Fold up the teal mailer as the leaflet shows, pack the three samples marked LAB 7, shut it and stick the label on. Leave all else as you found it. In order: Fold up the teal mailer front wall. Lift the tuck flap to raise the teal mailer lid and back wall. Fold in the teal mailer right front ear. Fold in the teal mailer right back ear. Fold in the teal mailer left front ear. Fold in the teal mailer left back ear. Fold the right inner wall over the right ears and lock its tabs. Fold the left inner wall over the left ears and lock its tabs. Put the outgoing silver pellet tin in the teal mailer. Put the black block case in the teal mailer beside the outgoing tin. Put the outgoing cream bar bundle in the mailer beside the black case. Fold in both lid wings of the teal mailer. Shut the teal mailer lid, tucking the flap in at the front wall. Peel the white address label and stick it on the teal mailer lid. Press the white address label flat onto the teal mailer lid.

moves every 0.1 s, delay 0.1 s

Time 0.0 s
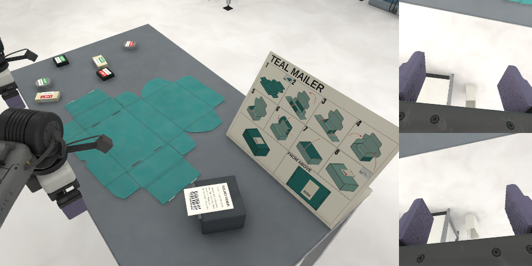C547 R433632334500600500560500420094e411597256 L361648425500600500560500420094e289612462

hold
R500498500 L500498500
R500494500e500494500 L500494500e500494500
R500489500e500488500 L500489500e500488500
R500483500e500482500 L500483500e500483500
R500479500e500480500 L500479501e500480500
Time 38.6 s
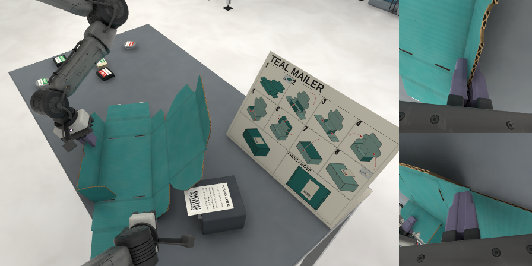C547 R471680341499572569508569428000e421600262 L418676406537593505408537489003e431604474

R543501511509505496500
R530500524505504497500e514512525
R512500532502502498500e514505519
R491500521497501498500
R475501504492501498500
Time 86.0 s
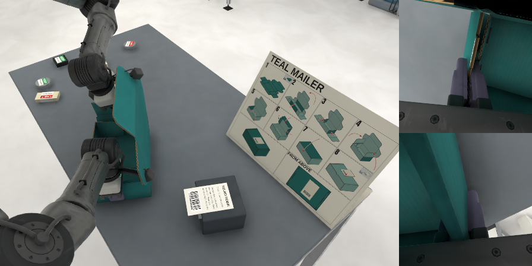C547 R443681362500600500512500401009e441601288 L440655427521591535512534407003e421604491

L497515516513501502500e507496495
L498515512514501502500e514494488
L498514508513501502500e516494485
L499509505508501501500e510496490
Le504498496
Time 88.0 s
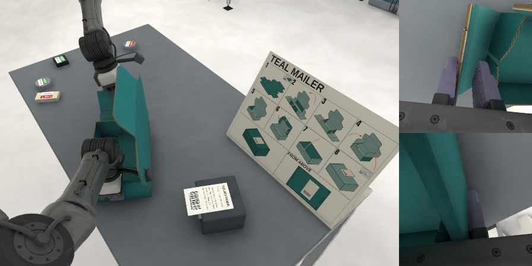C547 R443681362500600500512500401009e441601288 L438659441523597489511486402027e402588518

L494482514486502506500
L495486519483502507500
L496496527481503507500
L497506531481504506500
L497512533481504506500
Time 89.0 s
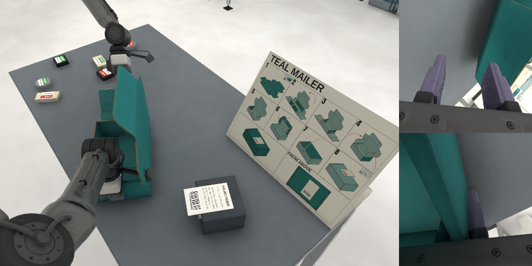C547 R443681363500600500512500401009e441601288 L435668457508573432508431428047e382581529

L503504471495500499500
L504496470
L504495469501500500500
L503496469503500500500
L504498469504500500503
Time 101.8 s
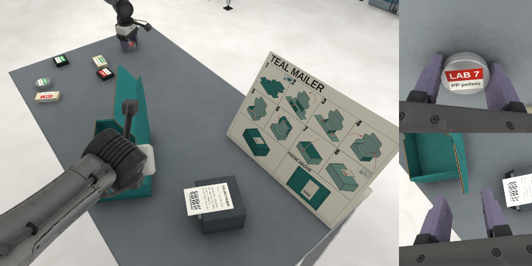C547 R467626347497582558599495512040e430560254 L422685560500600500461500408056e379576531

L494465470500504500500
L493475456500507500500
L494484447500509500500
L495489445499509500500
L497492445499510500500
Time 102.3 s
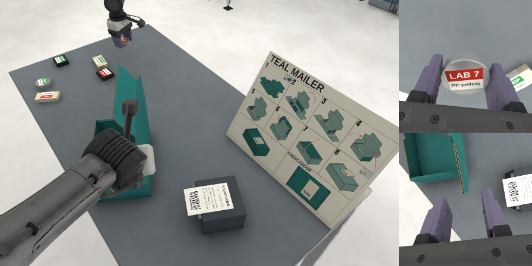C547 R467626347497582558599495512040e430560254 L419671542500600501452501412056e365564535

L499494445499511500500
L500495445500511500500
L500494445500512501500e511500500
L502494445499512501500e515502499
L504494445499513500500e519505498
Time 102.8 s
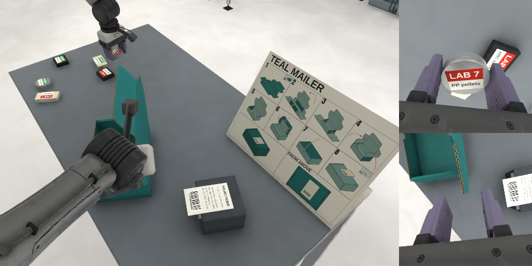C547 R467626347497582558599495512040e430560254 L418668513500600501436500424056e365563535

L502495444500513500500
L503494445500513500500
L504494445500513500500
L505494446500513500500
L506494446500513500500
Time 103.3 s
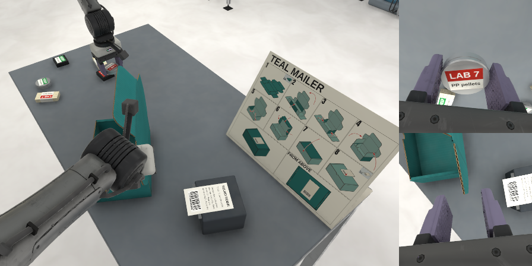C547 R467626347497582558599495512040e430560254 L419664483500600501419500441056e378568532

L506494445499513500500e543515483
L506494445499512500500e546514479
L507494446500512500500
L509494446500512500500
L509495445500512501500
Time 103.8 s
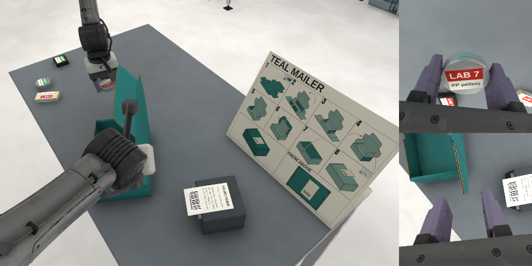C547 R467626347497582558599495512040e430560254 L423661454500600500408501461056e401576523

L510494446499511501500
L512495446499510500500e544512459
L514496447500509500500e543510455
L515498448500508500500e538510453
L514505456500506500500e528511458
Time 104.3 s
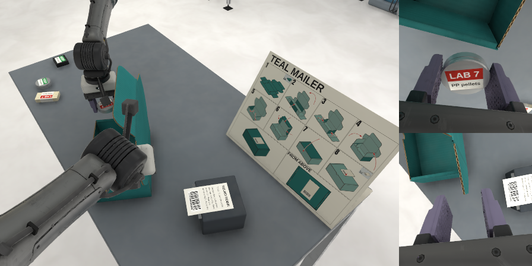C547 R467626347497582558599495512040e430560254 L428659425500600500402500480056e425584502

L512512466500505499500
L507510481
hold
hold
L500500501
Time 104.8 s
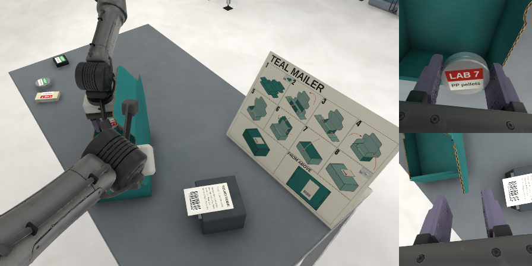C547 R467626347497582558599495512040e430560254 L433662410500600500401500488056e434588487

L501502500
L503512501
L504524502499500501500
L506533502
L507537502
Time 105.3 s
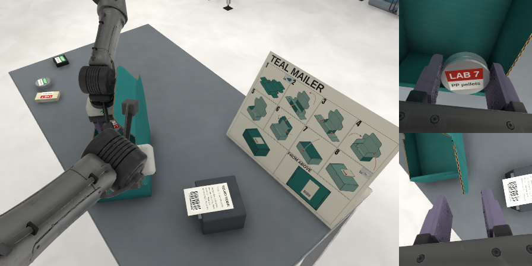C547 R467626347497582558599495512040e430560254 L435669411499600500401499488056e432592486

L506534501
L504528501
L502520501e499508493
L500512500500500500511
L500505500
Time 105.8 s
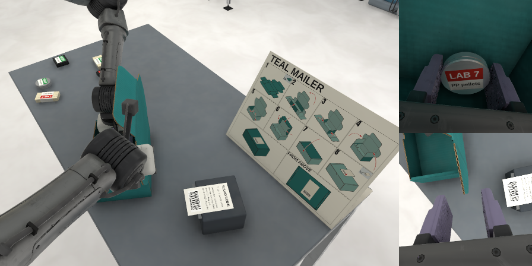C547 R467626347497582558599495512040e430560254 L437683411499600500401499488056e430598483

L500502500
hold
hold
hold
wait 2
L500480500
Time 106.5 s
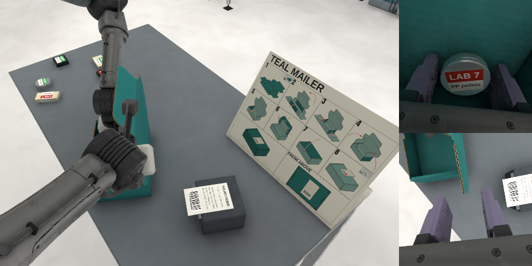C547 R467626347497582558599495512040e430560254 L437685411499600499401499488067e430599483

L500461500
L501453501
L500454500
L500454500e508473508
L500457500
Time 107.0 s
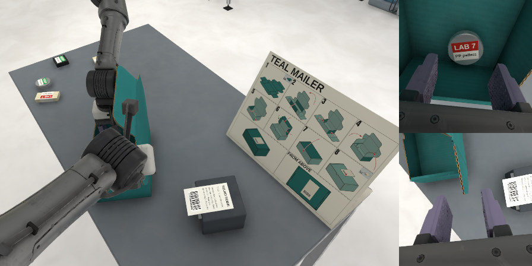C547 R467626347497582558599495512040e430560254 L437667411500600499401499488067e432590487

L500474500
L499491500
hold
hold
hold
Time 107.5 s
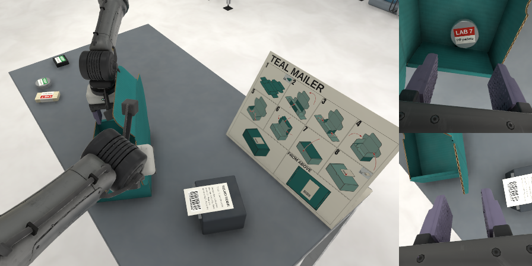C547 R467626347497582558599495512040e430560254 L437655411499600499401499488067e434583489

B493495505
B481488514
L498501498500500500500 B467480523
B457474529
B453472531
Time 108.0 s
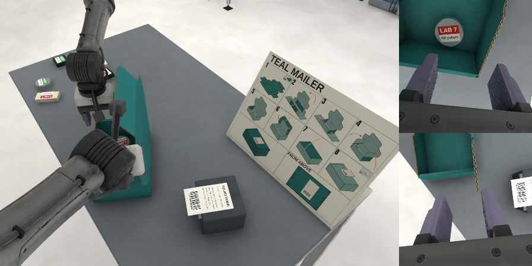C547 R460626346494582558598495517040e428560252 L427655409499600500401499483067e424583487

B454474530
B460479527
B470486520
B485493510
hold
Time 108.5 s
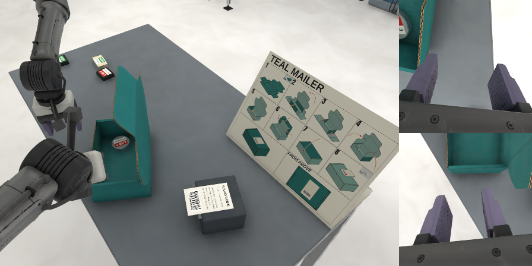C547 R442626342489582557596495526040e420560245 L403655401499600499404499474067e392583479

hold
hold
hold
hold
hold
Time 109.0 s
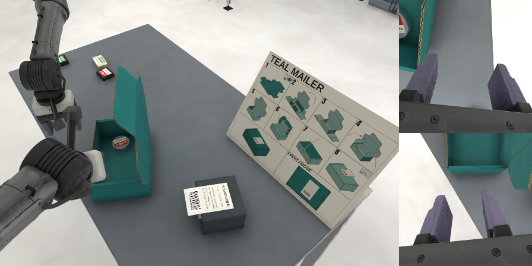C547 R443626343489582557596495526040e420560245 L404655402500600500404499474067e391583478

hold
hold
hold
L500502519500498500503
L500505539500497500500
L499506552500495500500
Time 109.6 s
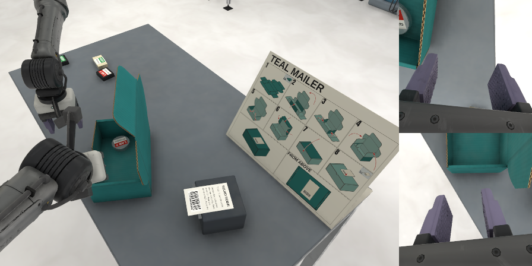C547 R443626342489582557596495526040e420560245 L404656407500600499404499472067e389583480

L499506552500494500500
L499506552500494500500
L499507553500494500500e466487527
L499507553500493500500e467488523
L500507552501492500500e467489521
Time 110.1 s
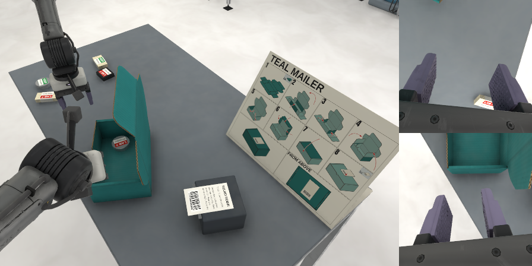C547 R443626343489582557596495526040e420560245 L404659435500600499408499462070e371577498

L499507552501492500500e468490518
L499507552500492500500e470489516
L499507553500493500500
L499507553500493500500
L500507551500493500500
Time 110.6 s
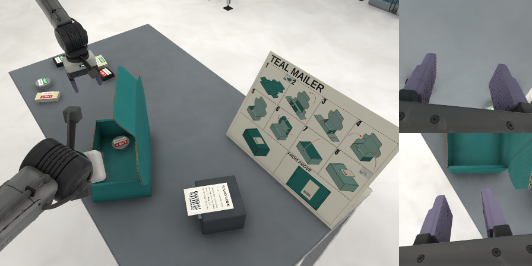C547 R443626343489582557596495526040e420560245 L404663463500600499414499449070e354572507

L500508551501493500500
L500509552501493500500
L499510552500493499500
L499512551500494499500
L499513549501495500500e498502500
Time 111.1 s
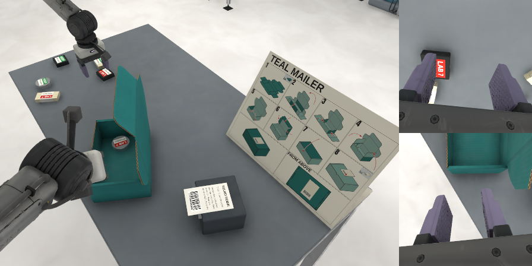C547 R443626343489582557596495526040e420560245 L403668491500600499421500438070e344570511

L500517543501496500500e502502499
L500519534
L499513519500499500500
hold
hold
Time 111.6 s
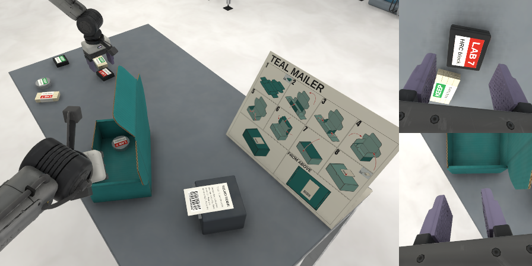C547 R443626343489582557596495526040e420560245 L403675508500600500424500435070e344573510

hold
L503511496
L506521493501500500495
L505523493
L502518498
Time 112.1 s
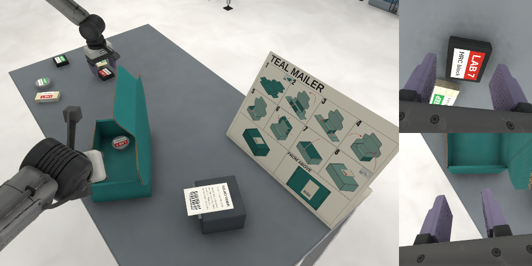C547 R443626343489582557596495526040e420560245 L405681506500600500424500435070e347576509

L499512501
L500506500
L500502499500500500495
L500500500
hold
